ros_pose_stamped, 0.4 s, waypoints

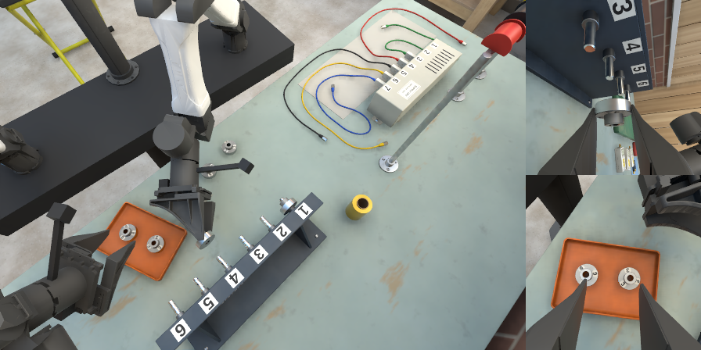R 384 -198 110, -27 45 -85, 86 51 0, 56. L 475 -62 105, 80 -57 -16, 4 -22 97, 37. Camera 635 -35 638, -33 23 -92, 61 79 -2
right_pose: {position: {x: 0.3839, y: -0.1978, z: 0.1103}, orientation: {x: -0.475, y: -0.836, z: -0.134, w: 0.241}}
right_gripper: {position: 0.0560}
left_pose: {position: {x: 0.4745, y: -0.0618, z: 0.1046}, orientation: {x: 0.704, y: 0.295, z: 0.341, w: 0.549}}
left_gripper: {position: 0.0369}

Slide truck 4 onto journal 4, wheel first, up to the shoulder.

right_pose: {position: {x: 0.3838, y: -0.1977, z: 0.1103}, orientation: {x: -0.475, y: -0.836, z: -0.134, w: 0.241}}
right_gripper: {position: 0.0555}
left_pose: {position: {x: 0.4936, y: -0.0611, z: 0.1036}, orientation: {x: 0.717, y: 0.271, z: 0.343, w: 0.543}}
left_gripper: {position: 0.0269}
